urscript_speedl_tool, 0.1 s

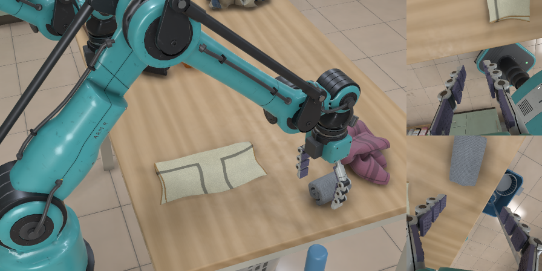R 243 847 817, 0 100 -1, 53 -1 -85, 97. L -216 756 1011, 0 100 0, 35 0 -94, 34. Camera 937, -1 65 76, 100 1 0

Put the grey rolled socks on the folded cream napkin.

speedl(in_tool([0.113, -0.048, -0.031, 0.00, -0.01, 0.09]), a=5) # right
rq_move(41) # right
speedl(in_tool([0.000, 0.000, 0.000, 0.00, 0.00, 0.00]), a=5) # left
rq_move(179) # left
